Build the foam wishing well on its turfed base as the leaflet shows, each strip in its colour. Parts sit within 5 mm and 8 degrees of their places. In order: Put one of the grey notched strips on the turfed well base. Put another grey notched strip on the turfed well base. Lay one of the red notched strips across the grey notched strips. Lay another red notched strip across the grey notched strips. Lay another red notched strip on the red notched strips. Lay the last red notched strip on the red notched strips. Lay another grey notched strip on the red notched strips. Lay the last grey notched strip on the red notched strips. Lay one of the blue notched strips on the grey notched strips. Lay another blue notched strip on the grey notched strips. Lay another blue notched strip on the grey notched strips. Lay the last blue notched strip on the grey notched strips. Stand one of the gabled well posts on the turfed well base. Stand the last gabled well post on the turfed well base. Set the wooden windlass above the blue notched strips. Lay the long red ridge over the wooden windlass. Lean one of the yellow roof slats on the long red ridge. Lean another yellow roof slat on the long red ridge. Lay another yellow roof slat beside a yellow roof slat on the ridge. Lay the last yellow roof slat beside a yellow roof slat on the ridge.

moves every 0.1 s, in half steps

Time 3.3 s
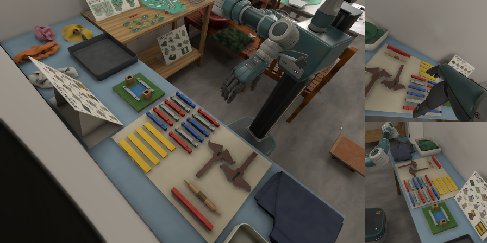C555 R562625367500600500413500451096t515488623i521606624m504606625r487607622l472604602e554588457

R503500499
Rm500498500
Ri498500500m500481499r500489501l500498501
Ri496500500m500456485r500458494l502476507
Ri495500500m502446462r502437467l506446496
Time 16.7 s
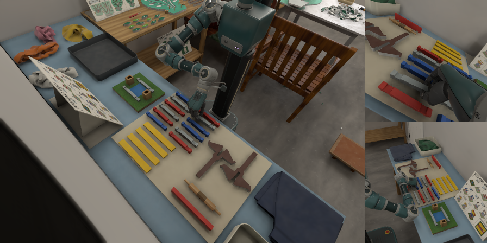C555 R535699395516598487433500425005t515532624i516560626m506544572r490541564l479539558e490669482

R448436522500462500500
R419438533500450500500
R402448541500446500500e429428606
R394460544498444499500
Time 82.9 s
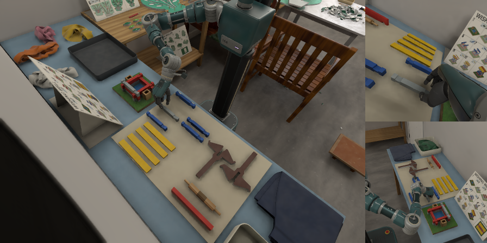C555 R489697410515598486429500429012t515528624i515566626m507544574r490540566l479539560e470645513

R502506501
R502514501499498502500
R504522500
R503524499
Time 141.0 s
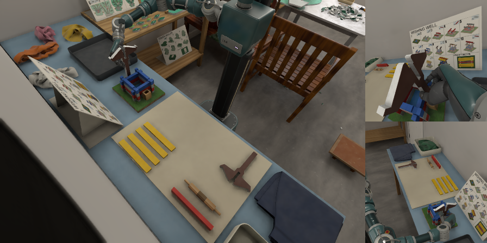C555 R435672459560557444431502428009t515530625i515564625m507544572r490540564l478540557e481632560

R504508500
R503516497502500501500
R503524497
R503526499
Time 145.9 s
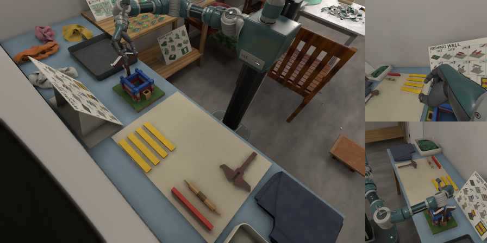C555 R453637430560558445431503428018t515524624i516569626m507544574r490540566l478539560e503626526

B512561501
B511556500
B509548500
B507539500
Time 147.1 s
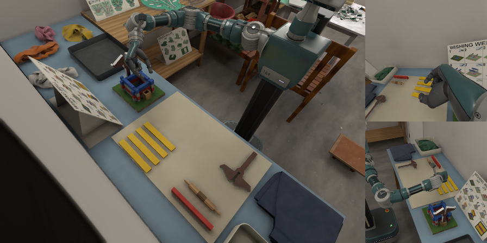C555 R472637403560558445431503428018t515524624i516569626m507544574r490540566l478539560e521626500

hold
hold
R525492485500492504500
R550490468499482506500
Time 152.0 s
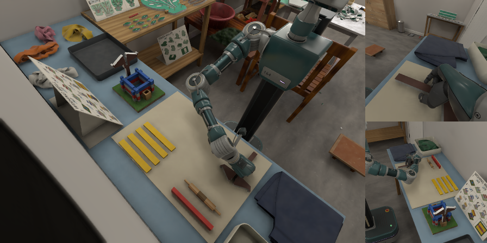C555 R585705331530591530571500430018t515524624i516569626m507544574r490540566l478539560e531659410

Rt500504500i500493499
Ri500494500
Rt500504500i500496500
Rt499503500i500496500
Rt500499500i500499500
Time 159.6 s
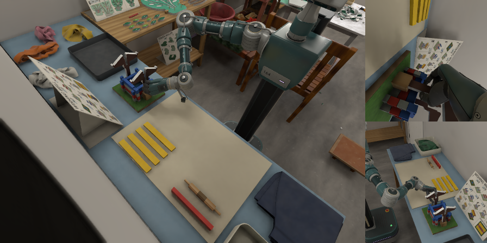C555 R466682429433539563431496428010t515528624i516562626m507544572r490541563l479540557e517630492

Rt501501500i500499500
Rt500501500i500499500
Rt500499500i500501500
Rt500498500i500502500
Rt500497500i500503500
Rt500497500
Rt500497500i499506500m500500501r500500501l500500501
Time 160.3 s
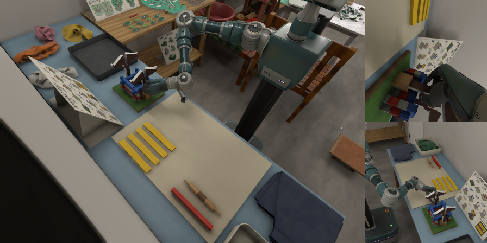C555 R466682429433539563431496428015t514525624i516565626m507544572r490541563l479540557e517630492

Rt500499500i499505499m500500502r500500502
Ri500503499l500500502
hold
R512494492r500500501
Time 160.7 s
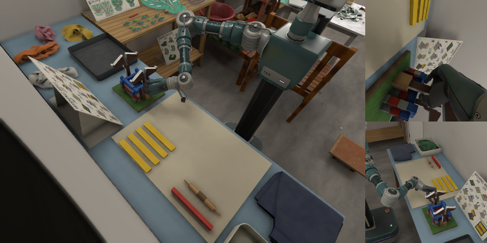C555 R466682429433539563431496428018t514524624i515569625m507544574r490541565l478540559e517630492

R529484476e491496482
R546472453497500497500m499500501e483494466
R554460430493500492500
R558464412487500485500t501501500
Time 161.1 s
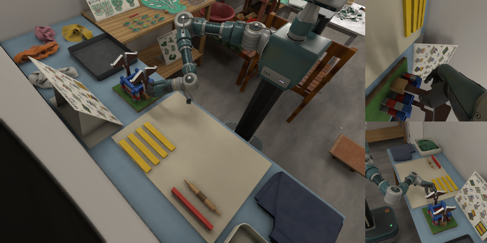C555 R473677420434543561431496428018t514524624i515569625m506544574r490540566l478540559e514629485

R560474393482500481500
R562484381480500477500
R562492375480500477500e480512396
R562498376480500477500e487510395
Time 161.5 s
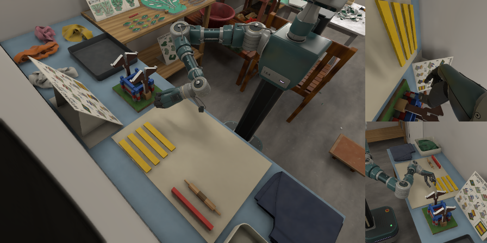C555 R486675395442561554430497429018t515524625i516570625m506544574r490540566l478540559e509632465

R562502376480500477500e495516396
R561504378480500477500e503518398
R561506378480500477500e510520401
R561508378479498479500e518522405
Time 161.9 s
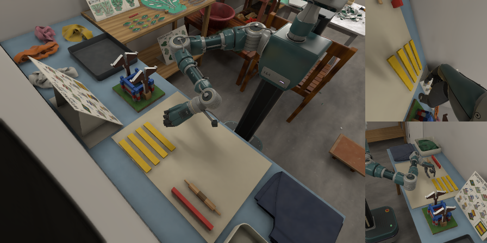C555 R499676369453577544429498429018t515524625i516570625m506544574r490540566l478540559e510635442

R559512377479498479500e523520407
R558514379480500477500e529520410
R558516379480500477500e534518412
R558518379477498478500
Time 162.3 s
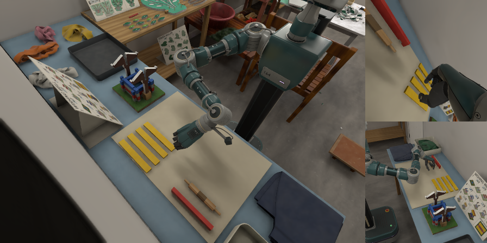C555 R511680342467589532429499429018t515524625i516570625m506544574r490540566l478540559e516639422

R556520378477498478500
R555522380477500478500
R555526380479500479500
R554534384479500479500e559516430
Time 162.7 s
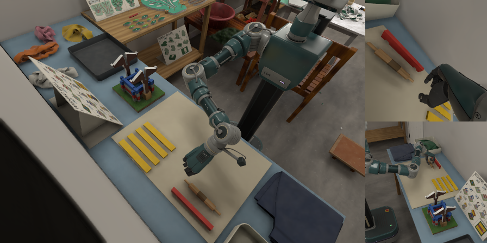C555 R524685316482597518429500429018t515524625i516570625m506544574r490540566l478540559e527644405

R551540389479498479500
R539544415481498484500
R524546449487500490500
R508536477491500496500
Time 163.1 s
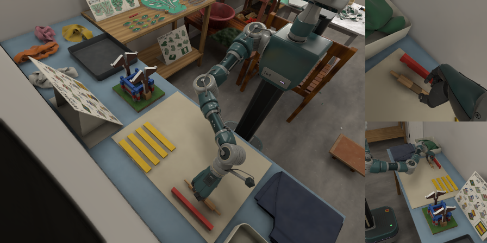C555 R533695297494600507430501429018t515524625i516570625m506544574r490540566l478540559e538647394

hold
R500504500497500501500
hold
hold
hold
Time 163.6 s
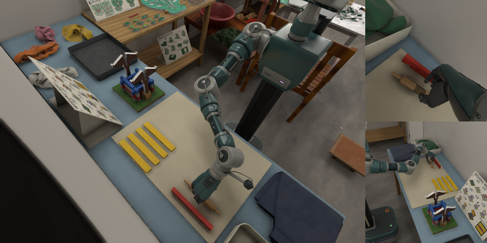C555 R533697296495600505430500429018t515524625i516570625m506544574r490540566l478540559e539649394

R504506502
R504514502
R504522502
R502526501
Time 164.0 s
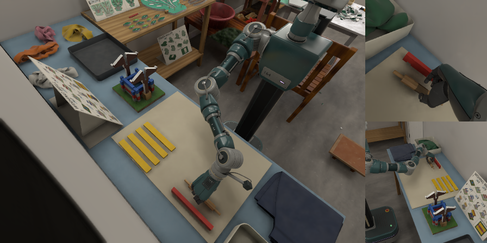C555 R533700296495600505430500429018t515524625i516570625m506544574r490540566l478540559e539650395

R502524501
R502516501
hold
hold
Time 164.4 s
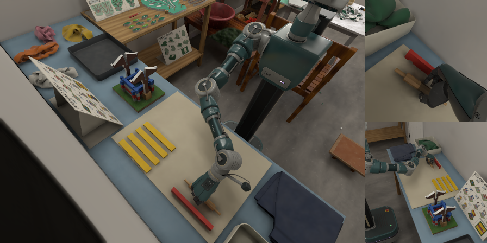C555 R533703296495600505430500429018t515524625i516570625m506544574r490540566l478540559e540652395

hold
Rt500505500i500496500
hold
Rt500505500i500496500
Rt500505500i500496500
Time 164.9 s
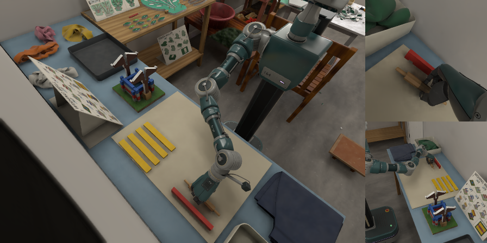C555 R533703296495600505430500429010t515530625i516566625m506544574r490540566l478540559e540652395

Ri500496500
Rt500501500i500499500
Rt500502499i500498499m500500499r500500499l501500499
Rm500500498r500500498
R500488504t500504499i500497499l500500498
R496464514m500499498l500500499
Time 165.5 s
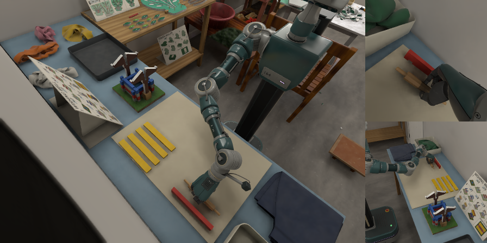C555 R533702297495600505430500429009t515531624i516565625m506544573r490540564l479540558e540652395

R481442535r500500499e461480528
R465432565e437476555
R450434594502500501500e426480578
R443436608e428482590
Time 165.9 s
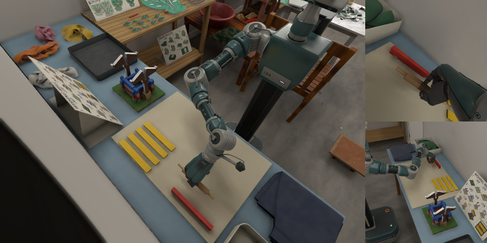C555 R524688312494600505429499429008t515531625i516565625m506543572r490540564l479540558e528648406

R442440612e434482600
R441442614e442482606
R441446614e450478607
R441448614
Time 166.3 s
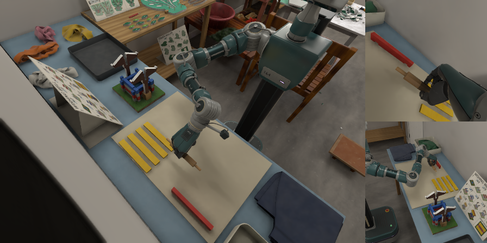C555 R511677335494600505429499429008t515531625i516565625m506543572r490540564l479540558e515644428

R439448613
R438450615
R439452617
R440454615e493466616
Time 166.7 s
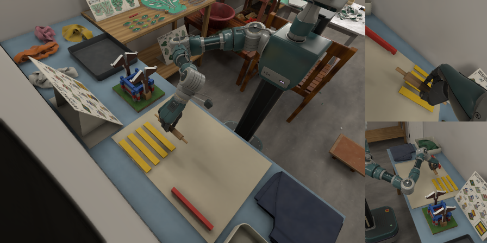C555 R498666360495600505430500429008t515531625i516565625m506543572r490540564l479540558e510639452

R438454615502500501500
R438454615
R440456615
R438458615
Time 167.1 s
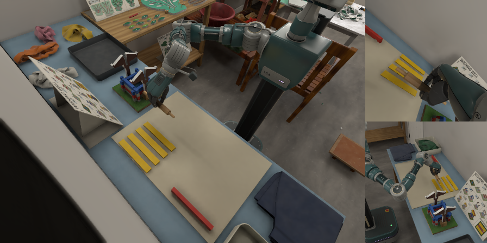C555 R484657384494600505430500429008t515531625i516565625m506543572r490540564l479540558e511632476

R438458615
R437460616
R437462616
R437464616
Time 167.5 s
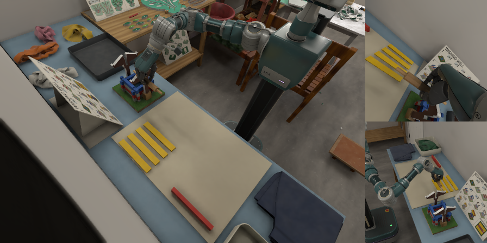C555 R470649409495600505430500429008t515531625i516565625m506543572r490540564l479540558e519625495

R437466616502502501500
R437470618
R437478616
R441490614
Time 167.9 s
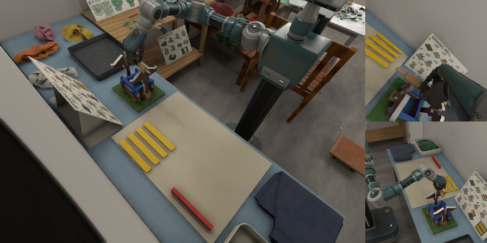C555 R456644434495600506429500430008t515531625i516565625m506543572r490540564l479540558e526620507

R454508591
R472528555
R489530524
R499516506
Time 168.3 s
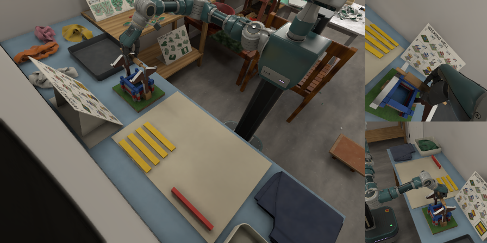C555 R450649445495600506429501430008t515531624i516565625m506543572r490540564l479540558e530618511

hold
hold
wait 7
R503498497
hold
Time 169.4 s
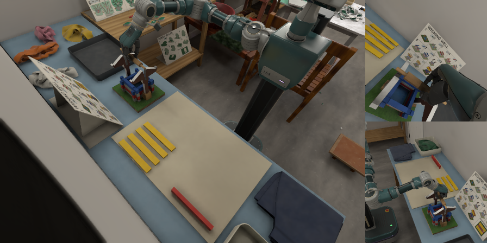C555 R451649444495600506429501430008t515531625i516565625m506543572r490540564l479540558e530618511

hold
hold
R507502499497498501500
R508508497
R507516499500498500500
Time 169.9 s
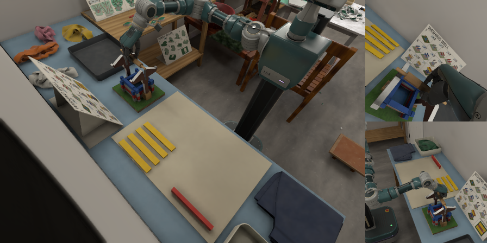C555 R451650444494600505430499429008t515531624i516565625m506543572r490540564l479540558e531617512

R504524500
R503526499
R503526499
R503524499
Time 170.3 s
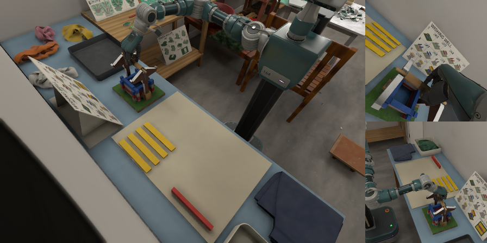C555 R451656444495600505430500429008t515531624i516565625m506543572r490540564l479540558e532617513

R504522502
hold
R504502500
R503498499
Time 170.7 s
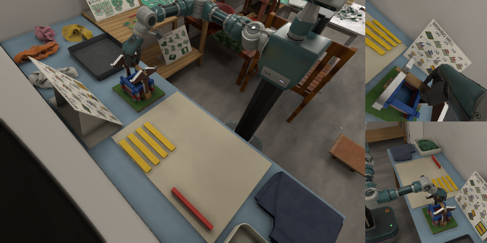C555 R451659444495600505430500429008t515531624i516565625m506543572r490540564l479540558e532617513

hold
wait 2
R502508501498500499500
R502518501
R502526501
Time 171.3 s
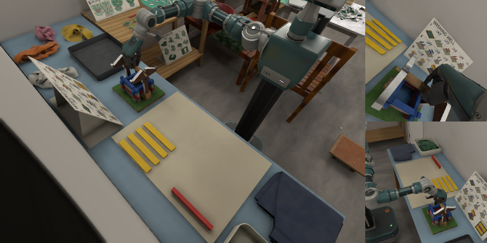C555 R451662444495600505430500429008t515531624i516565625m506543572r490540564l479540558e532617513

R503528499
R504526500
R504522500
R504514502
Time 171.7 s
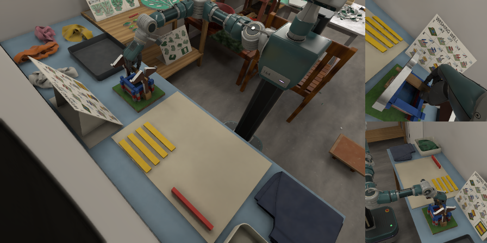C555 R451667444495600505430500429008t515531624i516565625m506543572r490540564l479540558e532617513

R502508501
hold
R503500499
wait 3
Rt500502500i500499500
Rt501500500i500499500
Rt500499500i500501500
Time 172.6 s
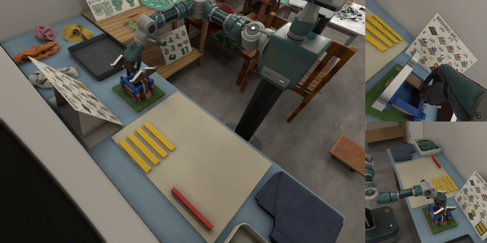C555 R451668444495600505430500429009t515530625i516565625m506543572r490540564l479540558e532617513

Rt500498500i500502500
Rt500498500i500503500
Rt500497500i500503500
Rt500496500m500500501r500500501l500500501
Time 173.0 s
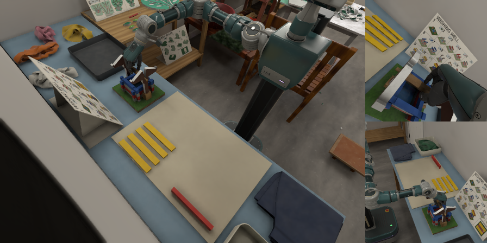C555 R451668444495600505430500429014t515527625i516568625m506543572r490540564l479540558e532617513

Rm500500502r500500502
hold
Ri499500500l500500501
R504484500
R504458500
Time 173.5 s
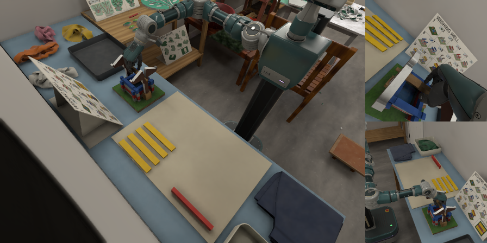C555 R451667444495600505430500429017t515525625i515569625m506543573r490540566l478540559e532617513

R503434497
R506418492
R519424463
R540442419498498499500m500501501
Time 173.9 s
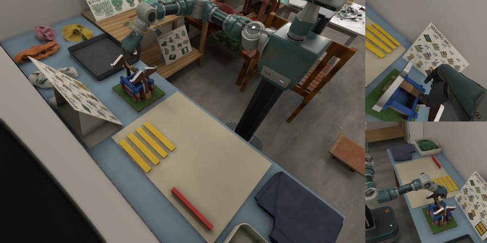C555 R452652441495600504430499429017t515525625i515569625m506543573r490540566l478540559e531617512

R553466386
R559486373m500500501e455526446
R560500371e453522439
R560508371498500499500
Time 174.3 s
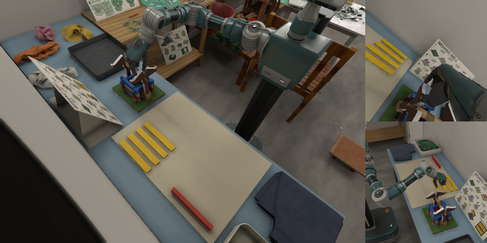C555 R464648416495600504430499428017t515525625i515569625m506543574r490540566l478540559e522623500

R559512373499500497500
R561518374499500497500
R561520374
R561522374498500499500
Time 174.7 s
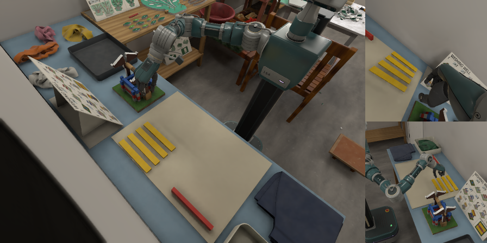C555 R476652389497600503430500428017t515525625i515569625m506543574r490540566l478540559e513629481

R559524373
R558528375498500499500
R558528375e490520388
R558530375498500499500e498514391
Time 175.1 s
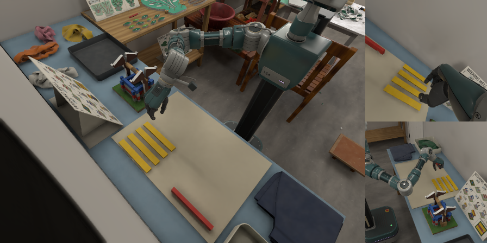C555 R487658362498600502430500428017t515525625i515569625m506543574r490540566l478540559e509634458

R558532375
R559534377498500499500
R559536377
R557538377498498499500
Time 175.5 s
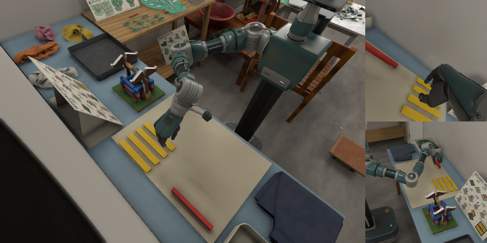C555 R499665335498600502430500428017t515525625i515569625m506543574r490540566l478540559e512637433

R557540377e542512390
R556544378498500499500e550506391
R555546380
R555552382496500500500
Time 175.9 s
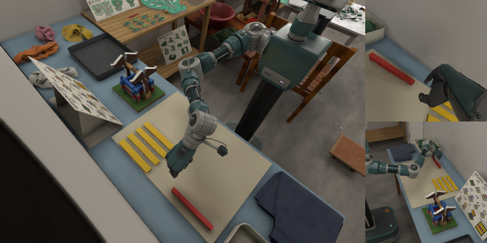C555 R511675309500600502431501428017t515525625i515569625m506543574r490540566l478540559e523639409

R553558386
R550566393
R540566419498500499500e583494420
R524562454e556490451
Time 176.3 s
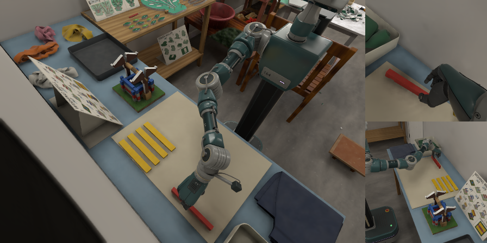C555 R521688287500600501431501428017t515525625i515569625m506543574r490540566l478540559e541640389

R506540483e528496478
R499520497
hold
hold
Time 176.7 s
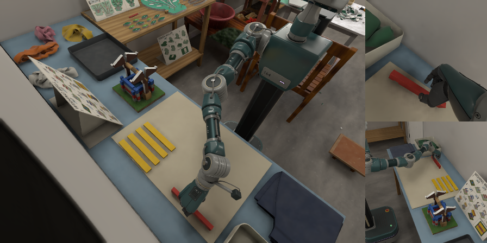C555 R521694284500600500431500428017t515525625i515569625m506543574r490540566l478540559e545639386

hold
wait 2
R503498503
R502498505
hold
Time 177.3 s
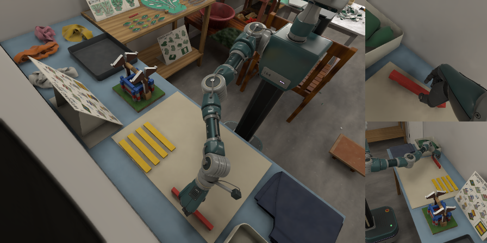C555 R521694285500600500431500428017t515525625i515569625m506543574r490540566l478540559e544639387

R501500503
hold
hold
R504504502499500502500t500502500i500497500
